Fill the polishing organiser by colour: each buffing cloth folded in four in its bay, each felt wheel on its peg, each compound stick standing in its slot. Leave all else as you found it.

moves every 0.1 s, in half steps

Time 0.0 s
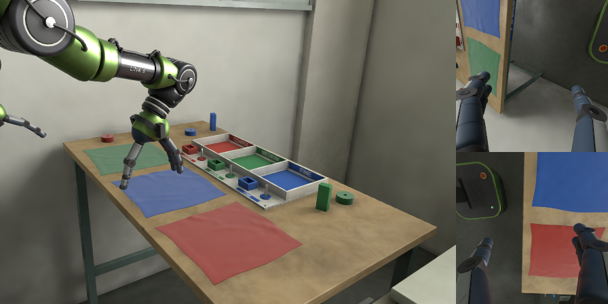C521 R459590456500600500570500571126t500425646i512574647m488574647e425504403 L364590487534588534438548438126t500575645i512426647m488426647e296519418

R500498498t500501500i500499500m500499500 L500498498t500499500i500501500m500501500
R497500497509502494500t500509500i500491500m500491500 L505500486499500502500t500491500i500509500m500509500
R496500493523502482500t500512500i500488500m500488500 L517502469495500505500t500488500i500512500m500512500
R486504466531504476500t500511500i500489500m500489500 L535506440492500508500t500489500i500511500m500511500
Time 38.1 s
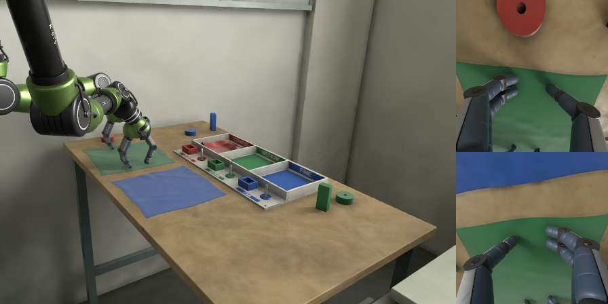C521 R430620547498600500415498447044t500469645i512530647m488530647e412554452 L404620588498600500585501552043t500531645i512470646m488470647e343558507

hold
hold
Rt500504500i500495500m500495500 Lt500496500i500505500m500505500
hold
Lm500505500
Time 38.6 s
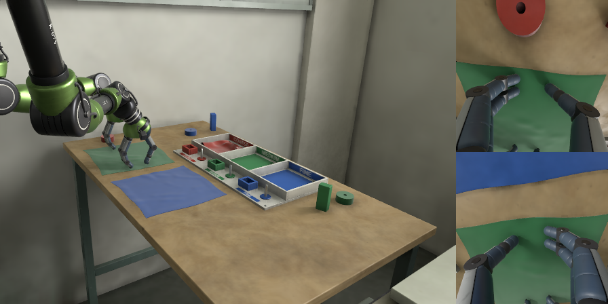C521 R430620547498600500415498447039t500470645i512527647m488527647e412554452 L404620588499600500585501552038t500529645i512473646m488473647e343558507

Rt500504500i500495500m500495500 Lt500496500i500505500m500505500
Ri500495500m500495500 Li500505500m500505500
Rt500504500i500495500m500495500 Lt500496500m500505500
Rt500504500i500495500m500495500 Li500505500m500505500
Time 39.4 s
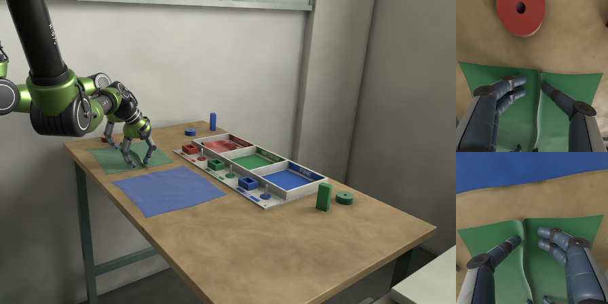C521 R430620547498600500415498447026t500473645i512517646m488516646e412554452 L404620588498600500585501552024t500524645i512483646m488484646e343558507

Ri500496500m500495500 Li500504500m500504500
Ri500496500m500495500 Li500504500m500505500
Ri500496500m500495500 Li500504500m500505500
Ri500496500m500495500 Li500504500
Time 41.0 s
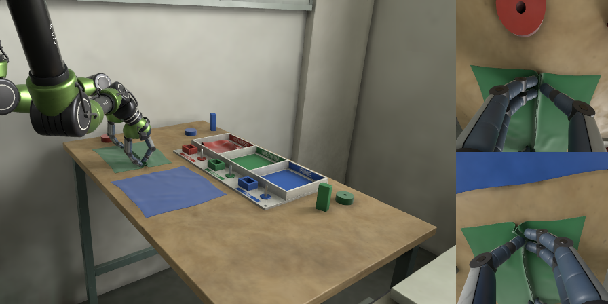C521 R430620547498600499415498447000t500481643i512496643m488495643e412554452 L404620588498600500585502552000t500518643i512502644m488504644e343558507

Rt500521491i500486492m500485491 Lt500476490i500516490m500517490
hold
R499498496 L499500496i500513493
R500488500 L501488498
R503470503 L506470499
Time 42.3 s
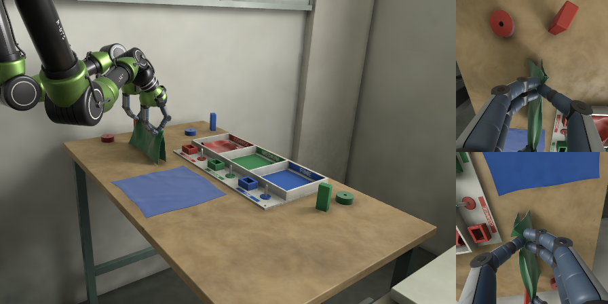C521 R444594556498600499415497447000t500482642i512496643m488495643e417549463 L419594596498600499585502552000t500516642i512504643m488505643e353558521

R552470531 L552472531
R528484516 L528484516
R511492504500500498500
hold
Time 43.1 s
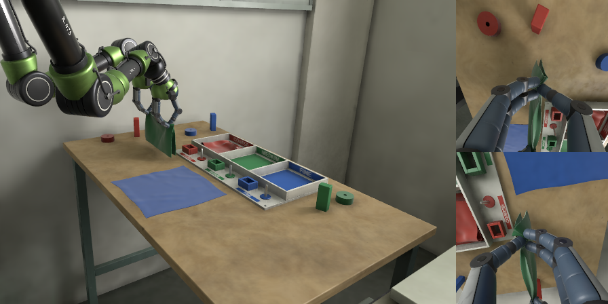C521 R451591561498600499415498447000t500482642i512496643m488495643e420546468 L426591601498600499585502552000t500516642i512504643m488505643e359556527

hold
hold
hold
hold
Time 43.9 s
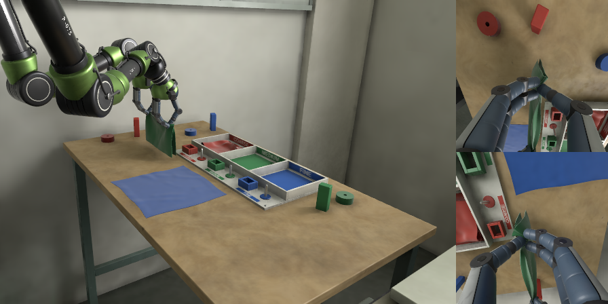C521 R451591561498600499415498447000t500482642i512496643m488495643e420547468 L426591601498600499585502552000t500516642i512504643m488505643e359556527

hold
hold
R490518492 L492516492
R480538484 L480536484
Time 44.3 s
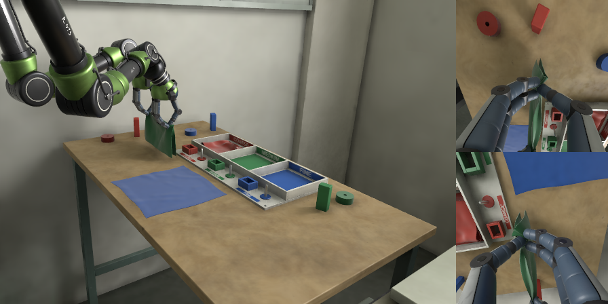C521 R450591561498600499415498447000t500482642i512496643m488495643e420547468 L426591601498600499585502552000t500516642i512504643m488505643e358557527

R463556474 L463556474
R451562466 L449562465
R439564459 L439564459
R434564456 L434564456
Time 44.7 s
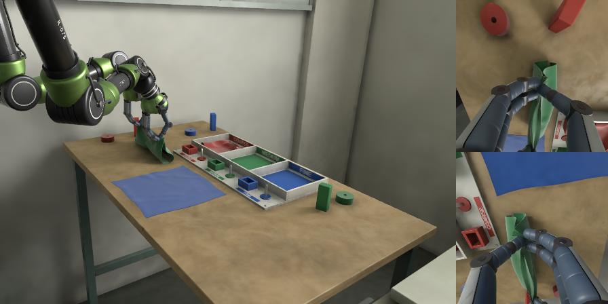C521 R441603555498600498415498447000t500482642i512496643m488495643e416550462 L417603595498600499585502552000t500516642i512504643m488505643e352558519

R432564454 L432564456
R432564456 L434562454
R436558455 L434556456
R440548456 L437548459
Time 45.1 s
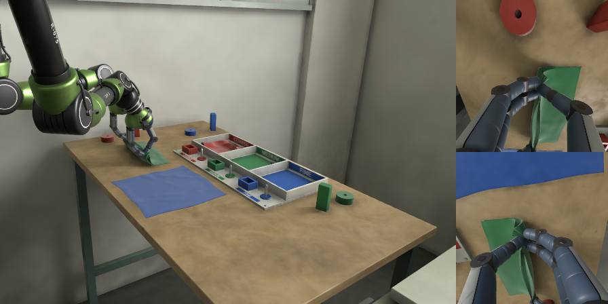C521 R430614548498600498415498447000t500482642i512496643m488495643e413553454 L405613588498600499585502552000t500516642i512504643m488505643e344559509

R445536459 L443536466
R455524465 L452526470
R472514478 L469514481
hold
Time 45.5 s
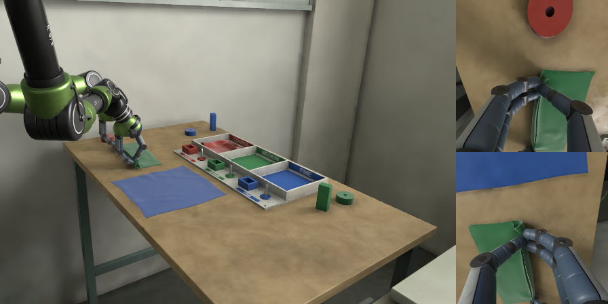C521 R423618543498600499415498447000t500482642i512496643m488495643e410555448 L398618584498600499585502552000t500516642i512504643m488505643e339558501

hold
hold
R500498498
hold
hold
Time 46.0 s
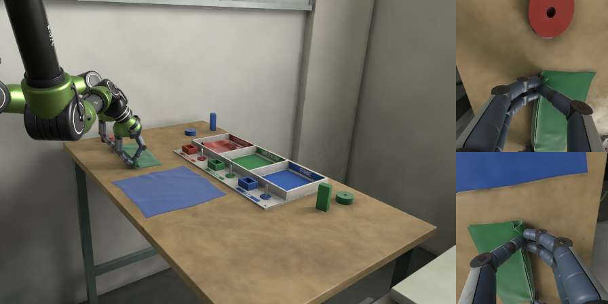C521 R423618543498600499415498447000t500482642i512496643m488495643e410555448 L398618584498600499585502552000t500516642i512504643m488505643e339558501

hold
R497498497 L497498497
hold
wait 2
R497496497m500485492 L497496497i500513492m500514492
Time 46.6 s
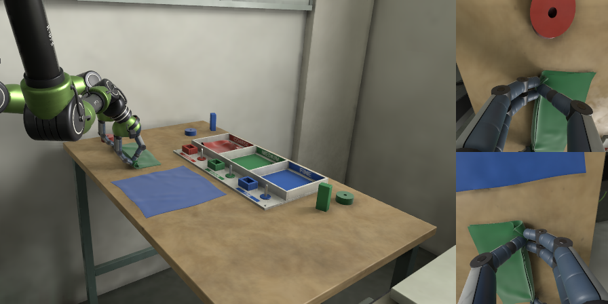C521 R423618543498600499415498447000t500482642i512496643m488495643e410555448 L397618584498600499585502552000t500516642i512504643m488505643e339558501

R495492495t500514495i500496497m500495496 L495494495t500489496i500502497m500503497
R492482494t500504500i500513502m500513501 L494486493t500504501i500481502m500481502
R494466493t500496503i500521503m500524503 L494474493t500514503i500472503m500466503
R499432488t500493503i500524503m500526503 L497442495500502500500t500518504i500467503m500467503
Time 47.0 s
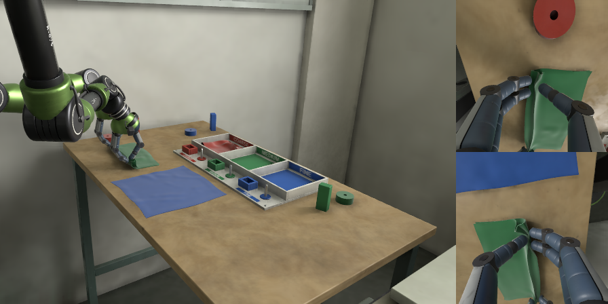C521 R422614542498600499415498447010t500482644i512509645m488510645e410555447 L396615583498600499585502552020t500523644i512486646m488485646e339558500

R507402476i500519502 L501418494500508500500i500477502
R521394442500498500500i500510501m500509501 L515414486500534500500t500506500i500488500
R537406405500496500500m500502500 L529432477500562498500t500501500i500496500
R551422375500494500500 L542458470500584498500m500499500
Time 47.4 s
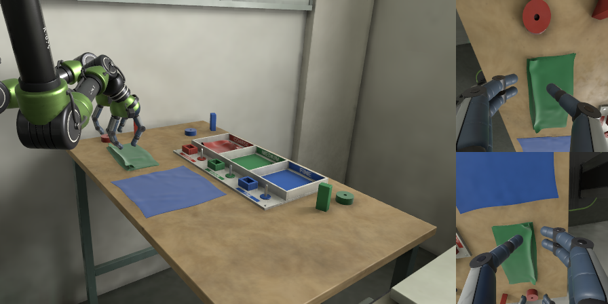C521 R426597532498600499416498446028t500477645i512522646m488523647e411557440 L399602581498600500595502532046t500532645i512469646m488469647e339558501

R556430362501494498500 L546476469500594498500
R558434355500494498500 L548486468500596500500
R556436355500494498500 L548490468500596500500
R557438357500494498500 L546490469498596500500
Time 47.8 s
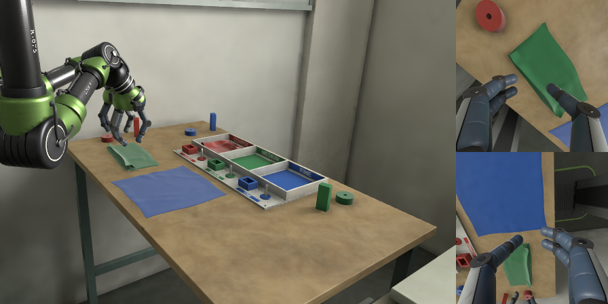C521 R435586508499600500418499443028t500477645i512522646m488522647e411559420 L407600575498600502597502476046t500532646i512469647m488469647e343558507

R554440364 L546490469498596499500
R545450385500496498500 L544490469498596500500
R534460410 L544492469500592500500
R520476446 L537492473501576498500
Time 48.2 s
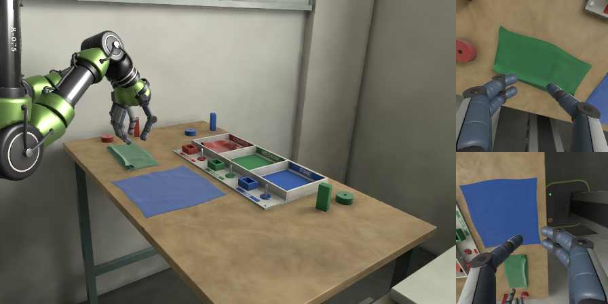C521 R443578489499600501419500441028t500477645i512522646m488522647e405557404 L415599570499600503570503428046t500532646i512469647m488469647e349558515

L528492479503556495500
L515496486503532495500
L506498492501514498500
hold
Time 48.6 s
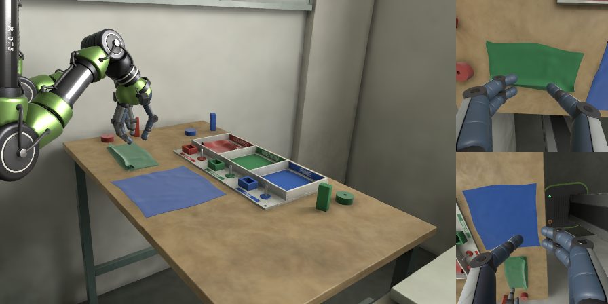C521 R443577488500600500419500441028t500477645i512522646m488522647e404556402 L418598568501600504554503416046t500532646i512469647m488469647e351558518

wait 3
L498500500
R500500500
L498500500
hold
hold
L502516500499502502500
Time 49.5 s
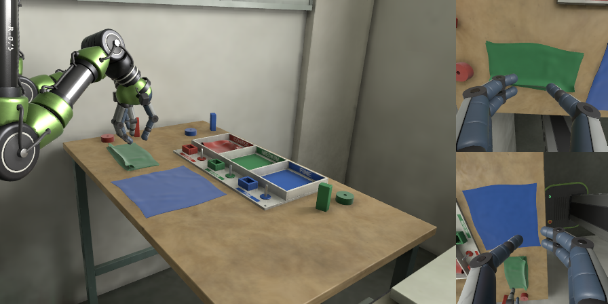C521 R443577488500600500419500441028t500477645i512522646m488522647e404556403 L418598568501600504555503416046t500532646i512469647m488469647e351558518

L504536501
L507566503497504505500
L507586503
L504588501499502502500
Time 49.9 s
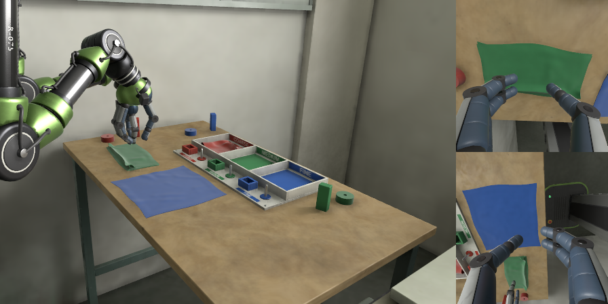C521 R443577488500600500419500441028t500477645i512522646m488522647e404556403 L419608569499600502553502415046t500532646i512469647m488469647e352558519

L500578500
L498558499
L498540499
L500522498
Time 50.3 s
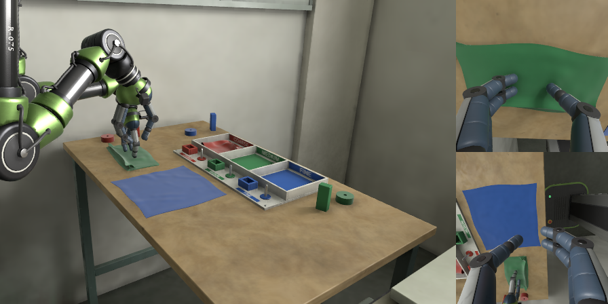C521 R443577488500600500419500441028t500477645i512522646m488522647e404556403 L419619569499600502553503415046t500532646i512469647m488469647e352558519

L500510498
hold
Lt500501500
hold
Lt500502501
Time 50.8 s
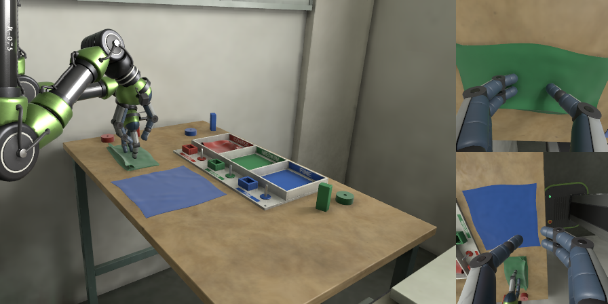C521 R443577488500600500419500441028t500477645i512522646m488522647e404556403 L420620569499600502553502415045t500531645i512469647m488469647e353558519

Lt500496501i500505500m500505500
hold
Lm500505500
Lt500495500i500505500m500505500
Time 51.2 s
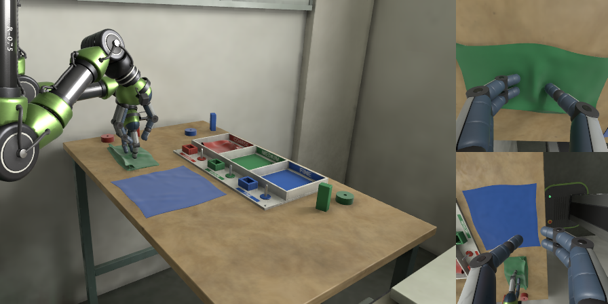C521 R443577488500600500419500441028t500477645i512522646m488522647e404556403 L420619569500600502553502415039t500529645i512473646m488473647e353558519

Lt500495500i500505500m500505500
Lt500499500i500505500m500505500
Lt500501500i500505500m500505500
Li500505500m500505500
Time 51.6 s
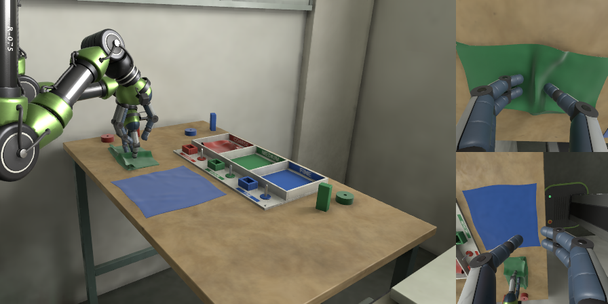C521 R443577488500600500419500441028t500477645i512522646m488522647e404556403 L420620569500600502553502415032t500528645i512479646m488478647e353558519

Li500505500m500505500
Li500505500m500505500
Li500505500m500505500
Li500505500m500505500
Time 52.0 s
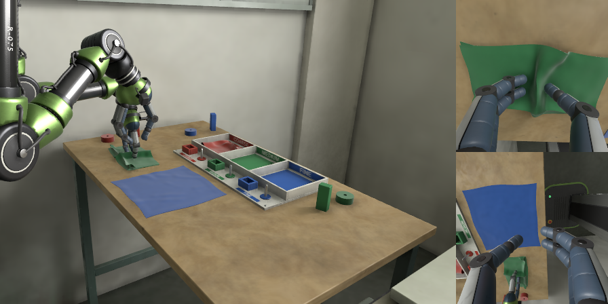C521 R443577488500600500419500441028t500477645i512522646m488522647e404556403 L420620569499600502553502415028t500528645i512483646m488483646e353558519

Li500505500m500505500
Li500505500m500505500
Li500505500m500505500
Li500505500m500505500
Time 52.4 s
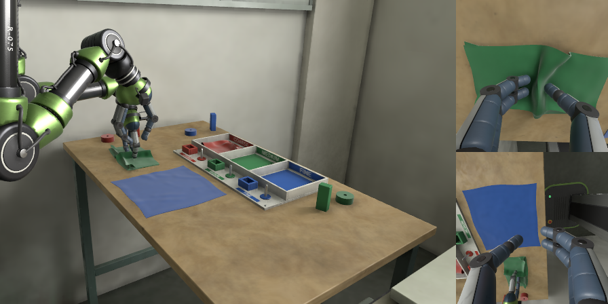C521 R443577488500600500419500441028t500477645i512522646m488522647e404556403 L420620569499600502553502415022t500528645i512489646m488489646e353558519

Li500505500m500505500
Li500505500m500505500
Li500505500m500505500
Li500505500m500505500
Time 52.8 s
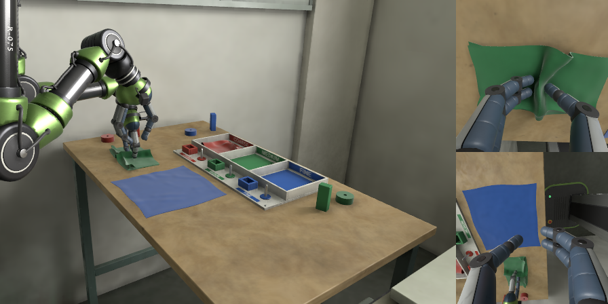C521 R443577488500600500419500441028t500477645i512522646m488522647e404556403 L420620569499600502553502415016t500528645i512495646m488494646e353558519

Li500505500m500505500
Li500504500m500505500
Lt500496500i500503499m500503499
Lt500484496i500510495m500510495
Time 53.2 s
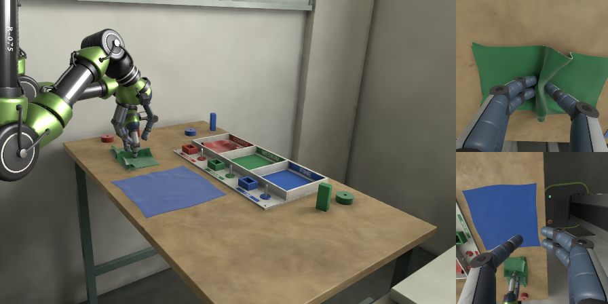C521 R443577488500600500419500441028t500477645i512522646m488522647e404556403 L420620569499600502553502415012t500528645i512499646m488499646e353558519

Lt500474490i500516490m500516490
Lt500474490i500518490m500517490
Lm500515492
R498498499 L498500499
L498488499
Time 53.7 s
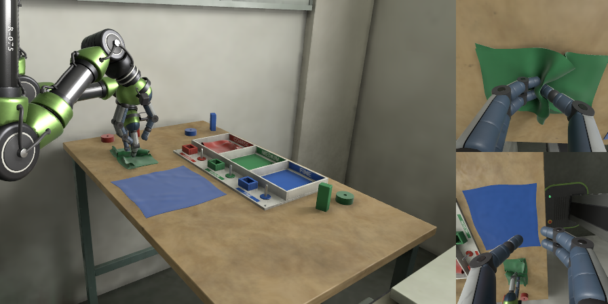C521 R443577488500600500419500441028t500477645i512522646m488522647e404556403 L420620569499600502553502415000t500518642i512505643m488504643e353558519

L498470499
R500500498 L500442498t500480492i500515492
L500412498m500515492
L499388496501498498500i500515491m500515491
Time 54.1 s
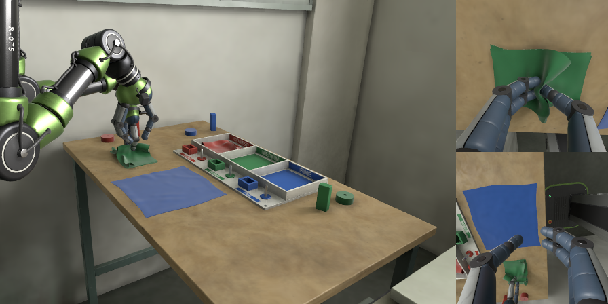C521 R444577488500600500419500441028t500477645i512522646m488522647e404556403 L420612569499600502553502415000t500518643i512505644m488504644e352558519

R498500499 L499374496506494492500t500480491
L512372489508490490500m500516491
L534378478505488488500
L567398462501492494500
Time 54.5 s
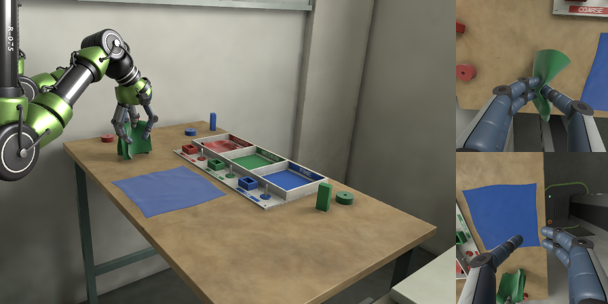C521 R443577488500600500419500441028t500477645i512522646m488522647e404556403 L422591568504600506557503418000t500518643i512505644m488505644e352558519

L598428446494500501500t500479491
L620454433492506508500
L631468426492506510500
L634472423494504508500
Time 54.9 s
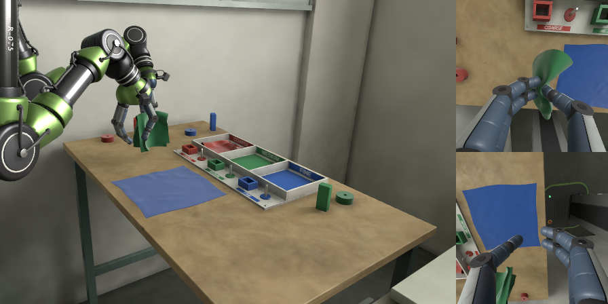C521 R443577488500600500419500441028t500477645i512522646m488522647e404556403 L440581558501600503556502417000t500518643i512505644m488505644e364556524

L634474423
L634474421498498500500
L634474421498496499500
L634474423
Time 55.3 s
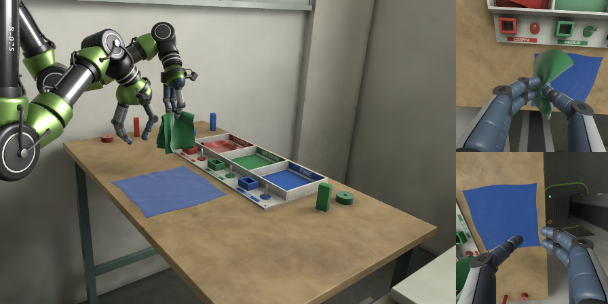C521 R443577488500600500419500441028t500477645i512522646m488522647e404556402 L460577546498600502556502417000t500518643i512505644m488505644e380551526

L634476425499496496500
L634476425499496496500
L631476426499496496500
L616476434500496498500
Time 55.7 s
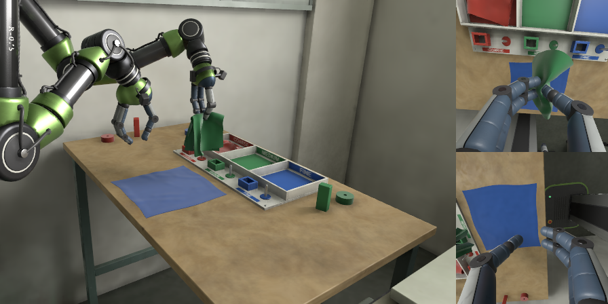C521 R444577488500600500419500441028t500477645i512522646m488522647e404556402 L486573531499600501558501419000t500518643i512505644m488505644e397543525

L592482447
L562488465500498498500
L531494482
hold
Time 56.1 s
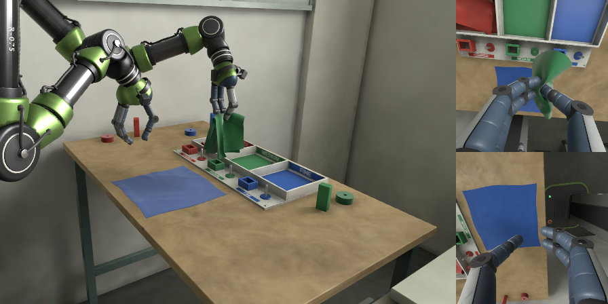C521 R444577488500600500419500441028t500477645i512522646m488522647e404556402 L499570524499600500559501419000t500518643i512505644m488505644e407535523

hold
L498498500
L498498500500500498500
hold
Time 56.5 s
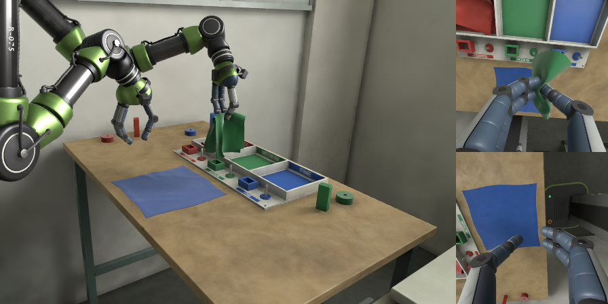C521 R443577488500600500419500441028t500477645i512522646m488522647e404556402 L500570523499600500559501419000t500518643i512505644m488505644e407535523

hold
hold
hold
B501499500
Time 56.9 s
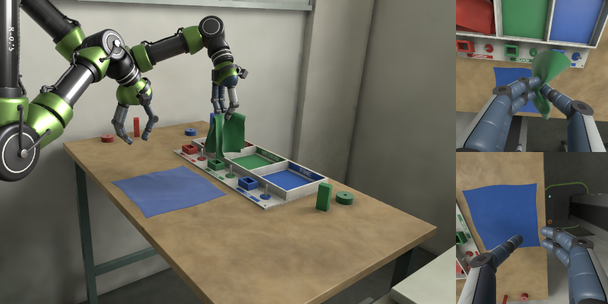C521 R444577488500600500419500441028t500477645i512522646m488522647e404556402 L500570524500600500559500419000t500518643i512505644m488505644e407535523

B508495500
B520488500
B533481500
B542475501
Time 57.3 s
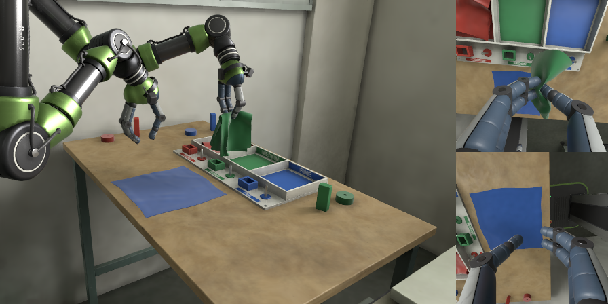C521 R451577488500600500419500441028t500477645i512522646m488522647e413556403 L507569524501600500559500419000t500518643i512505644m488505644e416535524

B548471501
B551470500
B550471500
B544473500
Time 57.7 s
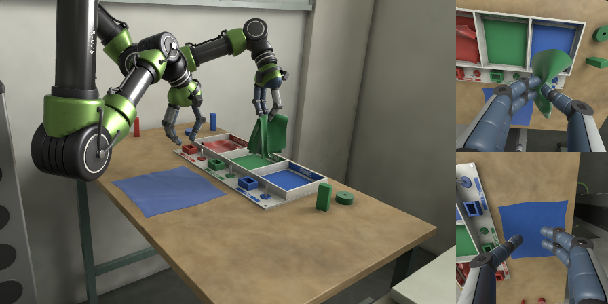C521 R475578491499600500419499441028t500477645i512522646m488522647e437556406 L531571527500600500559500419000t500518643i512505644m488505644e440535526

B536478500
B526485500
B514492500
hold
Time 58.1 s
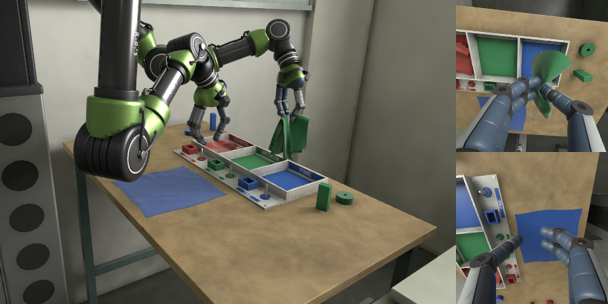C521 R491578492499600500419499441028t500477645i512522646m488522647e451556407 L547570528499600500559501420000t500518643i512505644m488504644e453536527

hold
hold
hold
hold
